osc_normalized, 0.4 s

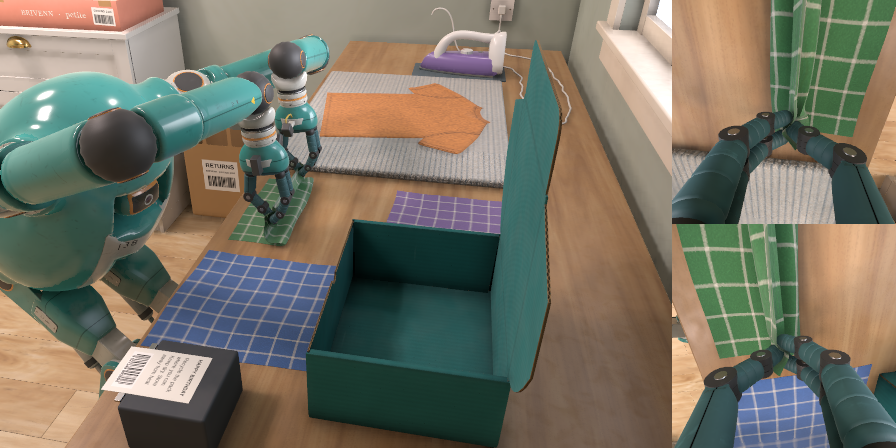R 443 35 816, 10 3 -99, 97 21 10, 0, tips 0 -8 145, 12 1 146, -12 2 146. L 402 235 813, 11 3 -99, -97 -21 -11, 0, tips 0 10 145, 12 0 146, -12 -1 147. Base. Camera 953 -783 1382, -36 77 -53, 91 42 0

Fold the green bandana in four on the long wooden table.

[0.197, 0.040, 0.102, 0.000, 0.000, 0.000, 1.00, 0.000, 0.000, 0.000, 0.000, 0.000, 0.000, 0.000, 0.000, 0.000, 0.198, 0.042, 0.104, -0.007, 0.014, 0.003, 1.00, 0.000, 0.000, 0.000, 0.000, 0.000, 0.000, 0.000, 0.000, 0.000, 0.000, 0.000, 0.000]
